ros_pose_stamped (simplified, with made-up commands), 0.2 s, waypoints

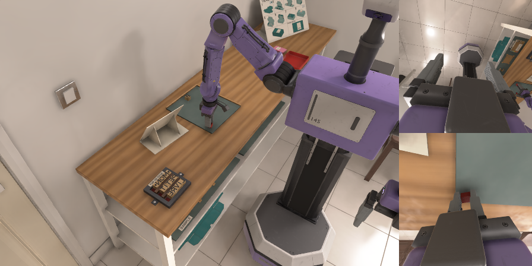R 110 -528 41, 0 0 -100, -98 -21 0, 22. L 573 191 469, 0 0 -100, 0 -100 0, 94. Base. Camera 1018 36 1033, -58 -40 -71, -57 82 0
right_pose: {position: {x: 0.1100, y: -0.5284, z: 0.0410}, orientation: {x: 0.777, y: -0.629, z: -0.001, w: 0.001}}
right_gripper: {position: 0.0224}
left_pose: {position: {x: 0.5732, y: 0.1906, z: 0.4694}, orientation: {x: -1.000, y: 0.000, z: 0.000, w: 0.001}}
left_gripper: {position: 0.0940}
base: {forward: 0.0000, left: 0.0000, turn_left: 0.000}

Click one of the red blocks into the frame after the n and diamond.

right_pose: {position: {x: 0.1517, y: -0.5361, z: 0.0810}, orientation: {x: 0.815, y: -0.579, z: 0.001, w: 0.002}}
right_gripper: {position: 0.0154}
left_pose: {position: {x: 0.5734, y: 0.1918, z: 0.4684}, orientation: {x: -1.000, y: 0.000, z: 0.000, w: 0.000}}
base: {forward: 0.0008, left: 0.0000, turn_left: 0.000}
